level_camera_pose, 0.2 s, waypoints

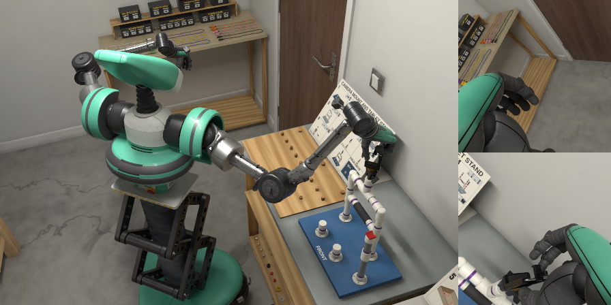R 375 872 940, 1 100 0, 89 0 46, 33, tips 15 26 125, 21 80 125, 4 69 125, -9 33 67, -20 34 61. L -276 990 1694, 0 100 0, -41 0 -91, 60, tips 15 -9 124, 21 -84 125, 4 -84 125, -13 -85 122, -28 -87 109. Base. Camera 1298, -5 66 75, 100 7 0
R594718485501600500589500546033t500500500i500500500m500500500r500500500l500500500 L431747673500600500459500409060t500500500i500500500m500500500r500500500l500500500 B500500500

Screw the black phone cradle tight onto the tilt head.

R594713485502600500589498546033 Lm500499500
